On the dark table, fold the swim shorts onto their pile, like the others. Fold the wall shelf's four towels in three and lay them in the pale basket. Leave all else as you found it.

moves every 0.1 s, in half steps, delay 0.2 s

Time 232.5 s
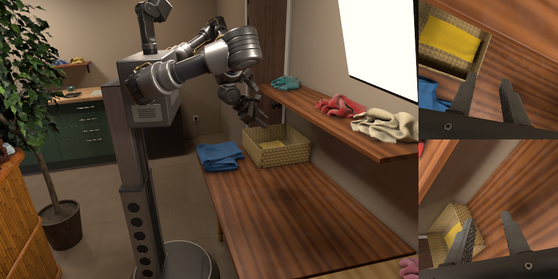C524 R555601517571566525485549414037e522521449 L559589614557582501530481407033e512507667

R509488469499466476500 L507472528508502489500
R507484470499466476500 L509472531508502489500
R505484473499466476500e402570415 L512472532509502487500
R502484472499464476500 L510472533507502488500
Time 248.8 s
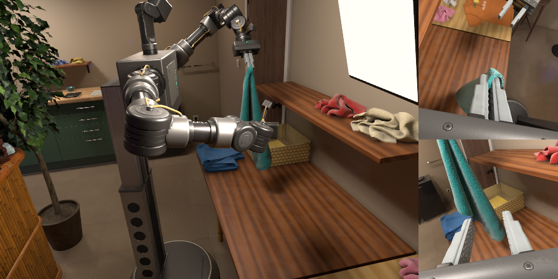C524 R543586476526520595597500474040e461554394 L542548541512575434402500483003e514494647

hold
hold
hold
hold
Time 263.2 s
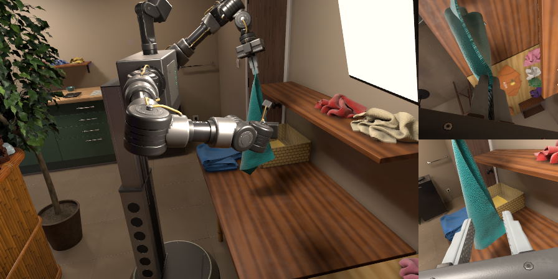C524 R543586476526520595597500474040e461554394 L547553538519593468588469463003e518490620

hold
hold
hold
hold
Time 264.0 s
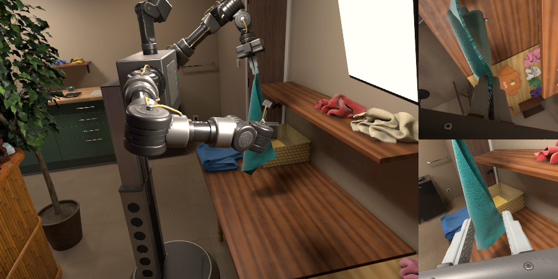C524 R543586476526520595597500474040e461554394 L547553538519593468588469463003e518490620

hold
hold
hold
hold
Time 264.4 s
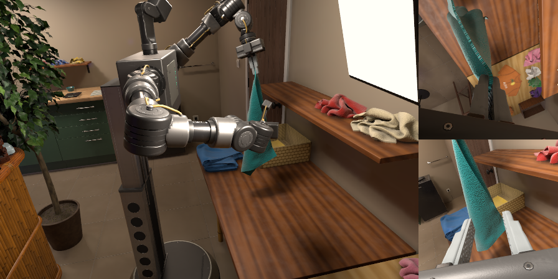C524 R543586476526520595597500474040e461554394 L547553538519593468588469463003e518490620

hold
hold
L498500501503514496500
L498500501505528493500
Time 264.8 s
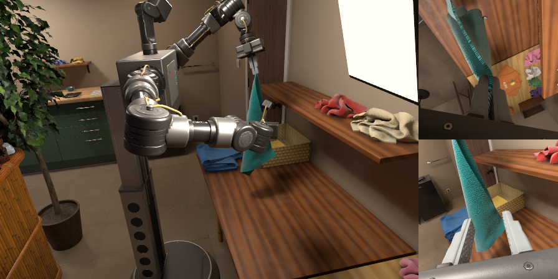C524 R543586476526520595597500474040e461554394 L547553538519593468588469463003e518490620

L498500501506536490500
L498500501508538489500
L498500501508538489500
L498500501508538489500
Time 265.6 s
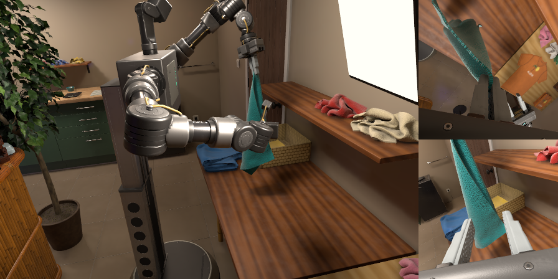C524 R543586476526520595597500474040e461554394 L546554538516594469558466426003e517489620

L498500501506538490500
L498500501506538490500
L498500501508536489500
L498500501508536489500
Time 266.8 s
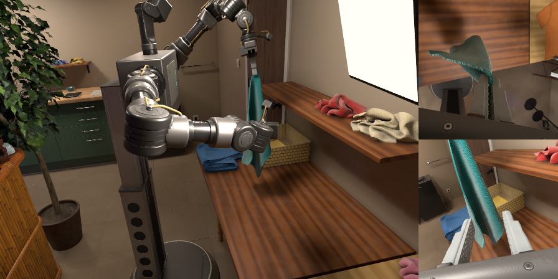C524 R543586476526520595597500474040e461554394 L546554538513595472480475405003e513484617

L498500501506538490500
L498500501506538490500
L497500499505538491500
L498502501505540491500
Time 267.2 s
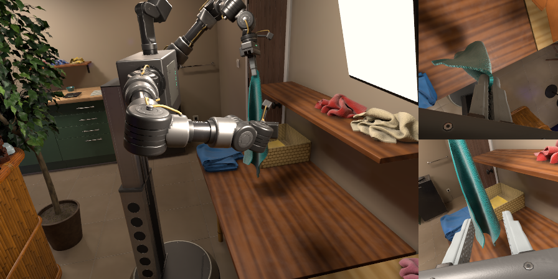C524 R543586477526520595597500474040e461554394 L546554538512595472455480413003e512483616

L498502501505538491500
L498500501505538488500
L496500502505538488500e487486495
L496500502506540490500
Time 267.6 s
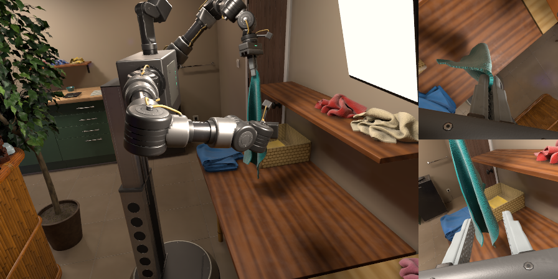C524 R543586476526520595597500474040e461554394 L545555538511596472432487428003e511482616

L496500500505538491500
L498500501505538491500
L500500500505538491500
L500500500505538491500
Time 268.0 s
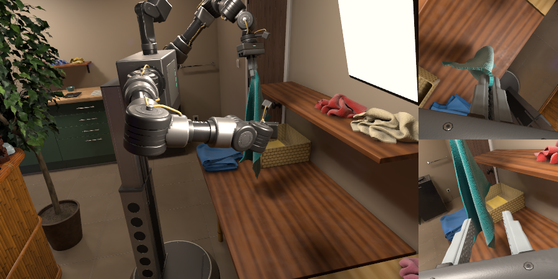C524 R543586476526520595597500474040e461553394 L545555538510596473415494448003e509480615

L498500501504538489500
L498500501503538487500
L498500501502538486500
L500500500500538487500
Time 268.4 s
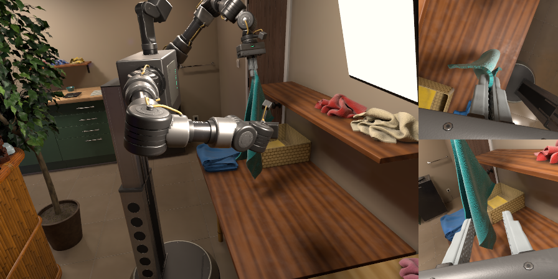C524 R543587476526520595597500474040e461554394 L545555538510596474404502472003e507479614

L500500500500538487500
L500500500500538487500
L500500500500536487500
L497500499498536487500
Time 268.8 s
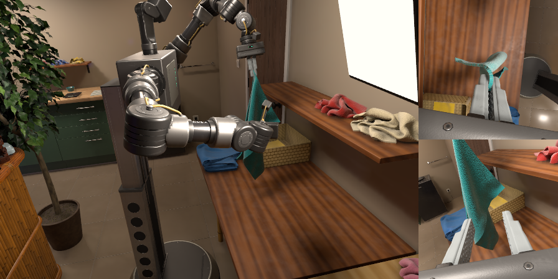C524 R543586476526520595597500474040e461553394 L545555538511595471401512498003e506478615

L497500499498538487500e493494508
L497500499500538487500
L499500498500538487500
L499500498500538487500
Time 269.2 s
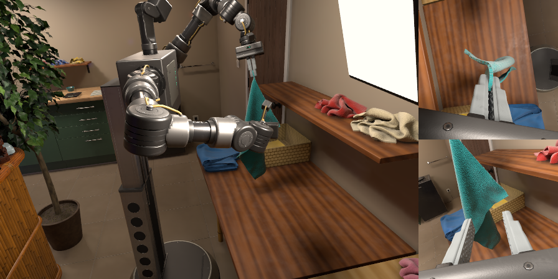C524 R543586476526520595597500474040e461554394 L544555537512594468405520524003e506477617

L500500500500538487500
L498498501498538487500
L498498501498538487500
L497500499500538487500
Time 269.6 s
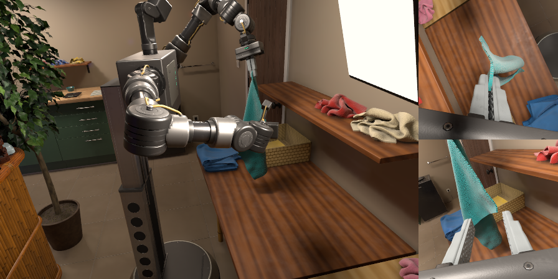C524 R543586476526520595597500474040e461554394 L544556537512593465417529547003e505476618

L499500498500536487500
L499500498500534487500
L500500500500522491500
hold
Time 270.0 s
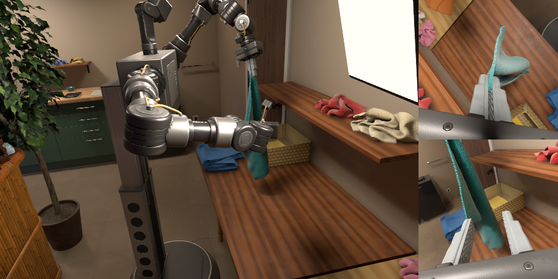C524 R543586477526520595597500474040e461554394 L544556537511592461434536567003e504476619

L498498501500502500500
hold
hold
L500500500
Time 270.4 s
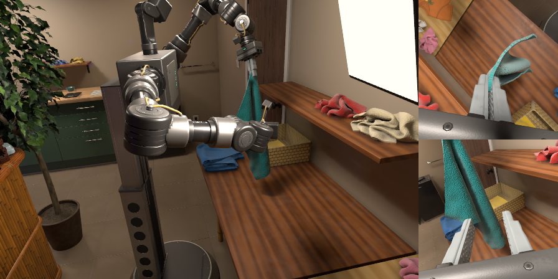C524 R543586476526520595597500474040e461554394 L544556537510591461440537571003e504476620

hold
hold
hold
hold
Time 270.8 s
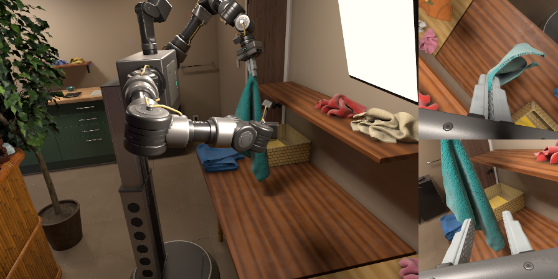C524 R543586476526520595597500474040e461554394 L544556537510591461440537571003e504476620

hold
hold
hold
hold
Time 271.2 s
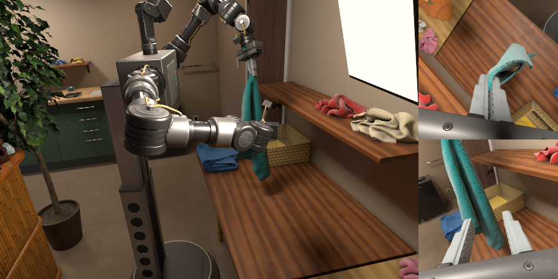C524 R543586476526520595597500474040e461554394 L544556537510591461440537571003e504476620

hold
hold
hold
hold
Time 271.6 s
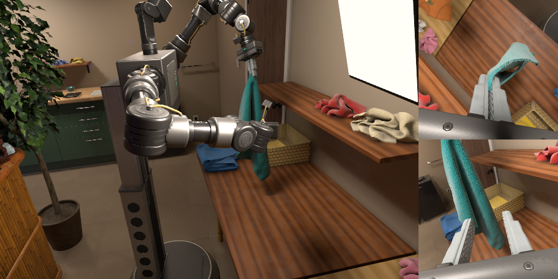C524 R543586476526520595597500474040e461554394 L544556537510591461440537571003e504476620

hold
hold
hold
hold
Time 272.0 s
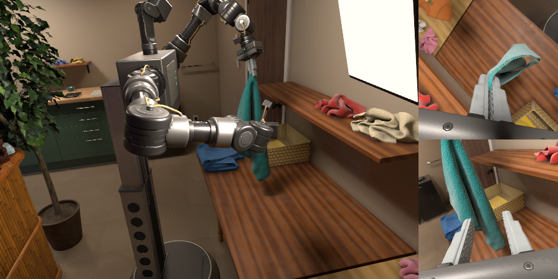C524 R543586476526520595597500474040e461554394 L544556537510591461440537571003e504476620

hold
hold
hold
hold
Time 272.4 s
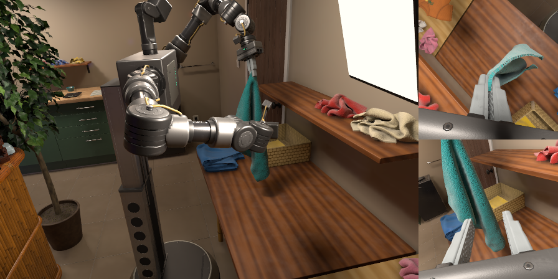C524 R543586476526520595597500474040e461554394 L544556537510591461440537571003e504476620

hold
hold
hold
hold
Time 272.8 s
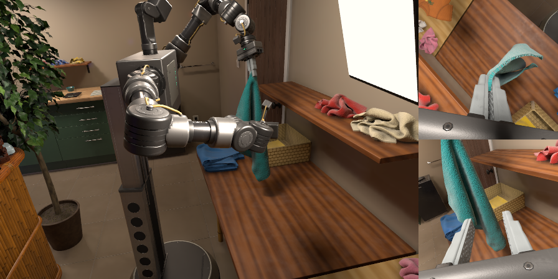C524 R543586476526520595597500474040e461554394 L544556537510591461440537571003e504476620

hold
hold
hold
hold
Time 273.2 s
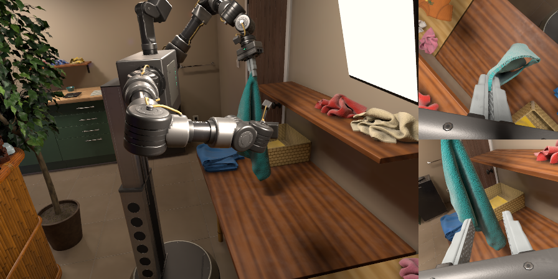C524 R543586476526520595597500474040e461554394 L544556537510591461440537571003e504476620

hold
hold
hold
hold
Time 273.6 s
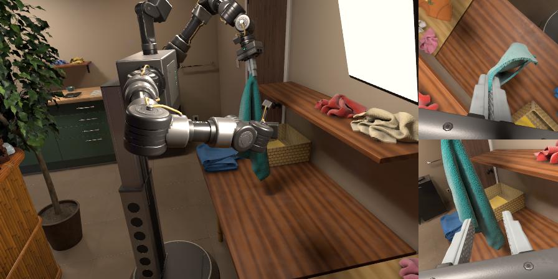C524 R543586476526520595597500474040e461554394 L544556537510591461440537571003e504476620

hold
hold
hold
hold
hold
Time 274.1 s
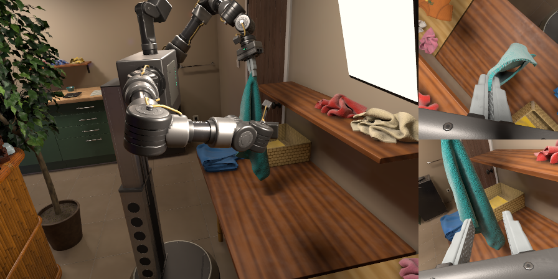C524 R543586476526520595597500474040e461554394 L544556537510591461440537571003e504476620

hold
hold
hold
hold
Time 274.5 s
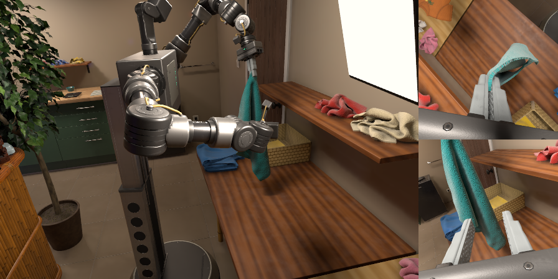C524 R543586476526520595597500474040e461554394 L544556537510591461440537571003e504476620

hold
hold
hold
hold
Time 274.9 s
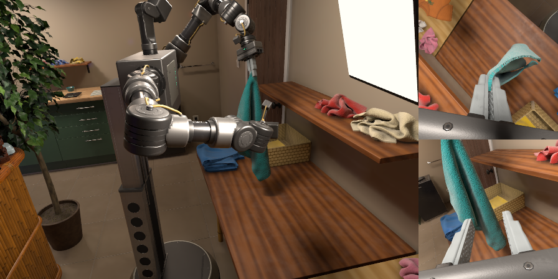C524 R543586476526520595597500474040e461554394 L544556537510591461440537571003e504476620

hold
hold
hold
hold
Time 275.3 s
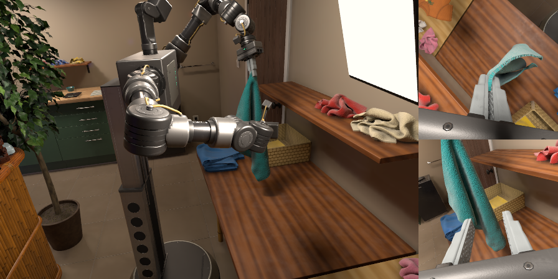C524 R543586476526520595597500474040e461554394 L544556537510591461440537571003e504476620

L502500504500486500500
L503500505498470501500
L504498507499462503500
L504498507501460502500
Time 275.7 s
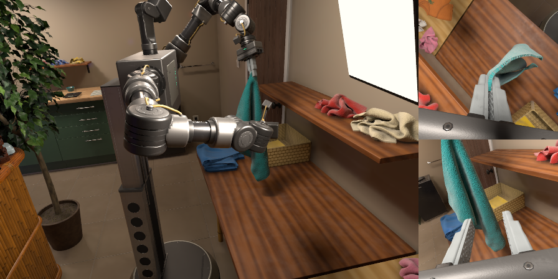C524 R543586476526520595597500474040e461554394 L544556537511591461438537569003e504476620

L504500507501460502500e486488485
L504500507501460502500e486488485
L504500509499460503500e488490484
L504498509499458503500
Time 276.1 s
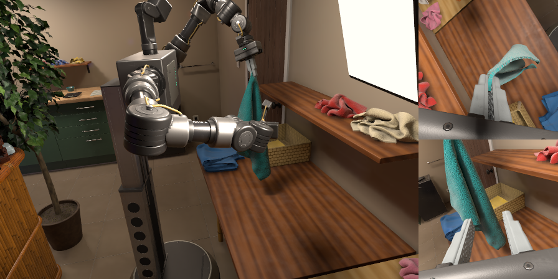C524 R543586477526520595597500474040e461554394 L545556538520592465421536550003e502475618

L504500509501460502500
L504500509501460502500
L504500507501460502500
L502498508499460503500
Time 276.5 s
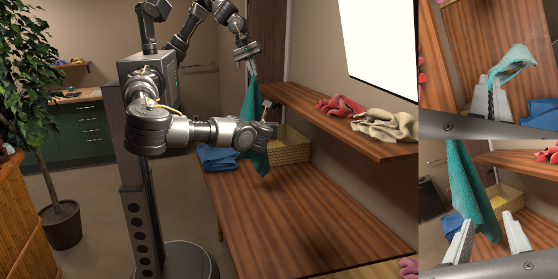C524 R543586477526520595597500474040e461554394 L546556540527592472410535526003e500473615

L502500508500460504500
L503500510502460504500
L503500510501460502500
L503500510501460502500
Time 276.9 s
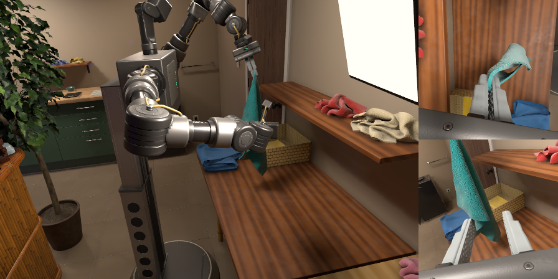C524 R543586476526520595597500474040e461554394 L546556541532593480405533500003e499472611

L502500508498460501500
L502500508498460501500
L503498510497460499500
L503498510500460500500
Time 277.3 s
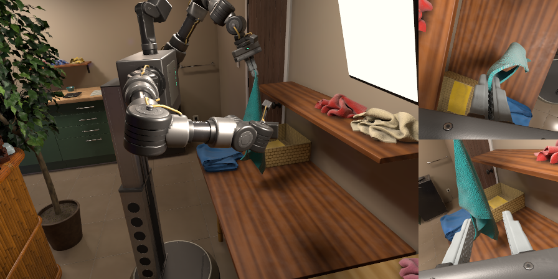C524 R543586476526520595597500474040e461554394 L547556543535593490408531474003e498472606

L500500509500460500500e490498471
L500500509497460499500e491498473
L500500509497460499500
L500498509497462499500
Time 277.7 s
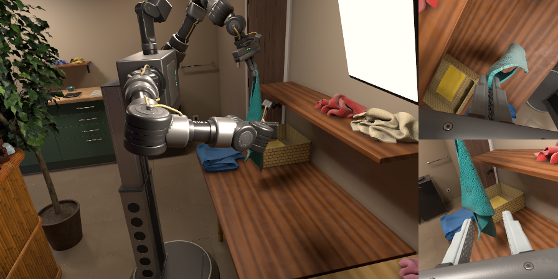C524 R543586477526520595597500474040e461553394 L548556545536593499419531450003e497472601

L500500509500460500500
L502500508500460500500
L500500509500460500500
L500500509497460499500
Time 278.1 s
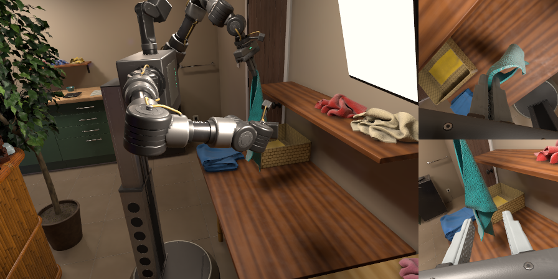C524 R543586476526520595597500474040e461553394 L548556546536593507436530429003e496472597

L500500509497460499500
L500500509497460499500
L498500510500460500500
L499500507500462500500
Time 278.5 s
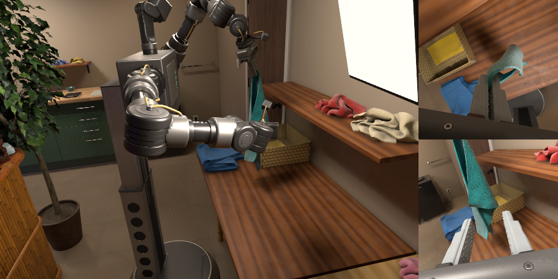C524 R543586476526520595597500474040e461553394 L548556548533593515458529414003e497474592

L499500503500476500500
hold
L499498503
hold
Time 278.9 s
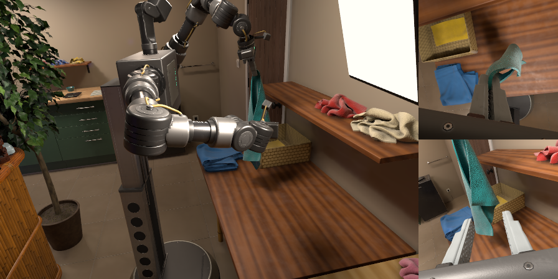C524 R543586476526520595597500474040e461553394 L548556549528593522479529406003e497476588

hold
hold
hold
hold
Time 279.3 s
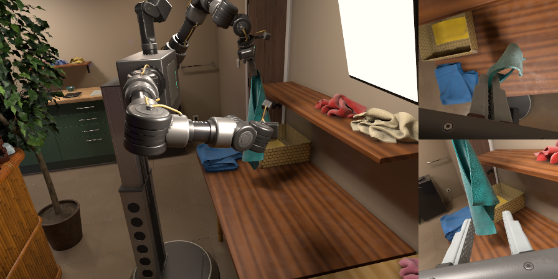C524 R543586477526520595597500474040e461553394 L548556550528593522480529406003e497476588

hold
L498500501499498498500
hold
hold
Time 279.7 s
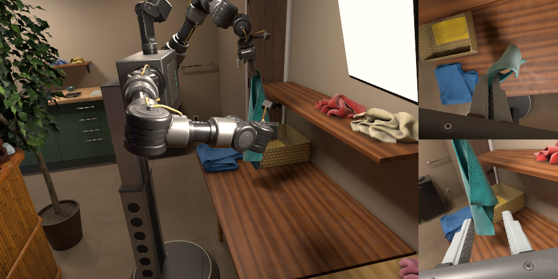C524 R543587476526520595597500474040e461553394 L548556549528593522480529406003e497476588

hold
hold
hold
hold
